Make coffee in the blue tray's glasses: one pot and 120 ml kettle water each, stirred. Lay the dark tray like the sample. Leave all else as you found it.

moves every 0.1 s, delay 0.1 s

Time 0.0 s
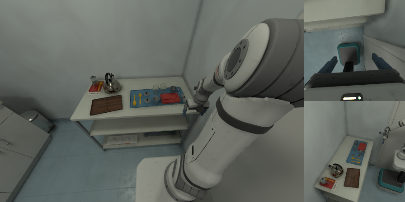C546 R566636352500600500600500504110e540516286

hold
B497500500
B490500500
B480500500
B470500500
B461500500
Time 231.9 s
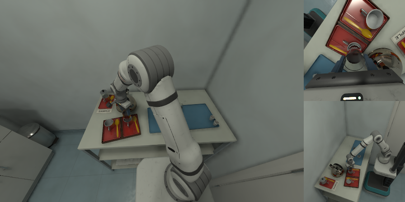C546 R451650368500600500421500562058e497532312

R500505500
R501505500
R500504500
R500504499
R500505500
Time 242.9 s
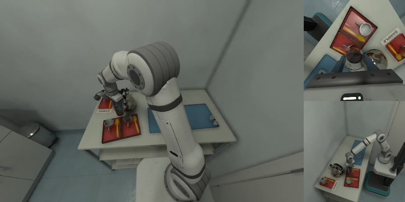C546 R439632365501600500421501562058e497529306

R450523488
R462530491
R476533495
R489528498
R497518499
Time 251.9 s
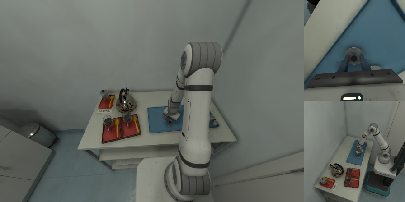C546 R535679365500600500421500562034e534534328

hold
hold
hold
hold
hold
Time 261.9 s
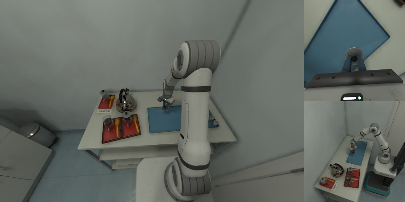C546 R527660388500600500421500562017e530531323

R451480486
R448484485
R447488485
R447491485
R447494485
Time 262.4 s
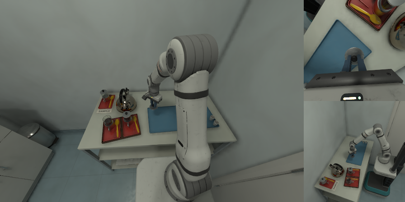C546 R503648381501600500421500562017e520526313

R447496485
R446497485
R446499485
R446500485
R446500485
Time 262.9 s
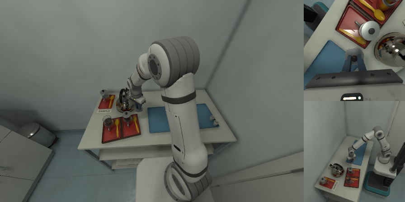C546 R472645373501600500421500562017e509527310

R446499486
R446499485
R446500485
R446500485
R447500485
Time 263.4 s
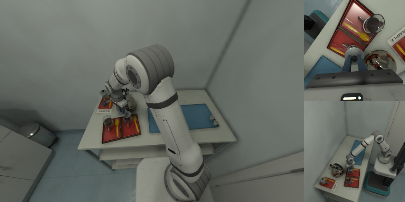C546 R444645365501600500421500562017e495532310

R448500485
R452501487
R459503489
R473506493
R486507496
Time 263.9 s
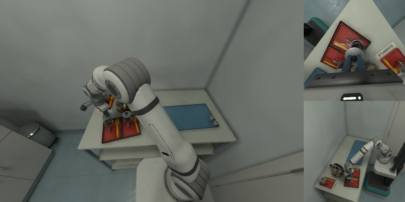C546 R420646359501600500421500562017e482539309

R495505498
hold
hold
hold
hold
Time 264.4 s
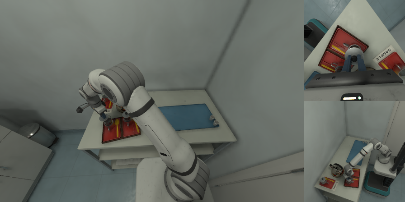C546 R414648357500600500421500562017e479541309

R504505505
R507510508
R507514507
R503514503
R501511501
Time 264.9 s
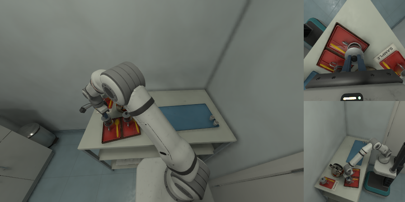C546 R416651359500600500421500562017e479542311

R500507501
R500503500
hold
hold
R500501500
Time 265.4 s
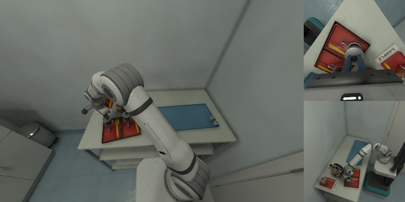C546 R416655360500600500421500562017e478544312

hold
hold
R500501500500500500512
hold
hold
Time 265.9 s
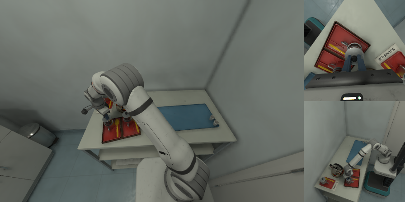C546 R416655360500600500421500562017e478544312

hold
hold
hold
R500492500
R501484499
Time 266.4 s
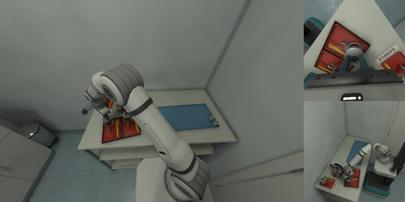C546 R416655360500600500421500562029e478544312

R506473495
R512467490500500500540
R520465483500500500540
R527468476500500500540
R531472472500500500540
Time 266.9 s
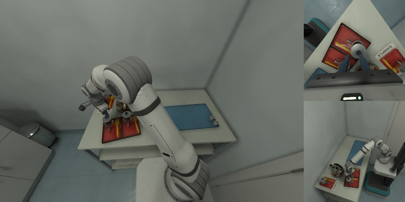C546 R421642356500600500421500562036e485536306

R533474471500500500540
R534476470500500499540
R533477471499500499537
R529480474
R524484479
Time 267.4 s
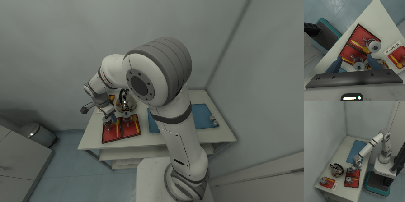C546 R437629341500600500421500562081e503523292

R517489486
R510493491500500500500
R504497496
hold
hold
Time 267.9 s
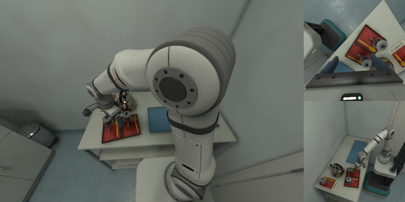C546 R445623334500600500421500562100e512519285

hold
hold
hold
hold
hold
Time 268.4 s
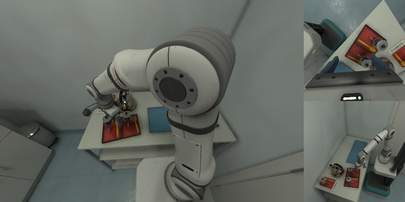C546 R445623334500600500421500562100e511519286

hold
hold
hold
hold
hold
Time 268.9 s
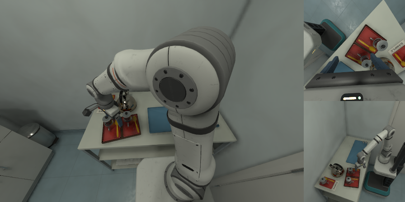C546 R445623334500600500421500562100e511519286

hold
hold
hold
hold
hold
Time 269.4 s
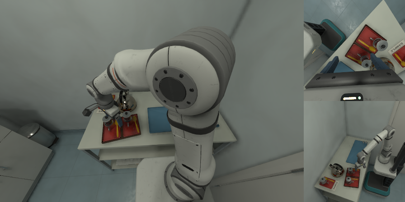C546 R445623334500600500421500562100e511519286

done
